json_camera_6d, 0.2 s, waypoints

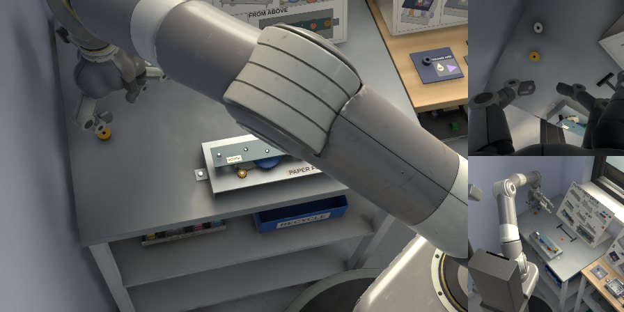R -201 -83 1073, 1 46 89, 67 -66 33, 35, tips 0 -31 158, 30 124 157, 0 28 160, -30 123 159. Base. Camera 1004, 4 -48 -87
{"arm": {"position": [-0.201, -0.083, 1.073], "rotation": [-0.739, -0.598, 0.312, 0.674, -0.659, 0.335], "gripper": 0.035, "thumb": [0.000, -0.031, 0.158], "index": [0.030, 0.124, 0.157], "middle": [0.000, 0.028, 0.160], "ring": [-0.030, 0.123, 0.159]}, "base": [0.000, 0.000, 0.000]}

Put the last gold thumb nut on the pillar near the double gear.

{"arm": {"position": [-0.234, -0.071, 1.100], "rotation": [-0.745, -0.595, 0.304, 0.668, -0.659, 0.347], "gripper": 0.035, "thumb": [0.000, -0.030, 0.157], "index": [0.030, 0.124, 0.157], "middle": [0.000, 0.027, 0.160], "ring": [-0.030, 0.125, 0.156]}, "base": [0.000, 0.000, 0.000]}
